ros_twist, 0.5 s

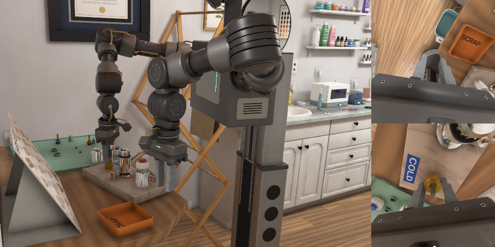R 476 -118 74, 0 0 -100, 52 86 0, 36. L 402 375 165, 0 0 -100, 43 -90 0, 28. Base. Camera 663 1221 550, -34 -91 -24, -94 34 3

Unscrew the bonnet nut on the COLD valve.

right_twist: {linear: {x: 0.002, y: 0.000, z: -0.001}, angular: {x: 0.00, y: 0.00, z: -0.40}}
right_gripper: {position: 0.051}
left_twist: {linear: {x: 0.000, y: 0.000, z: 0.000}, angular: {x: 0.00, y: 0.00, z: 0.00}}
left_gripper: {position: 0.028}
cmd_vel: {linear: {x: 0.000, y: 0.000}, angular: {z: 0.000}}
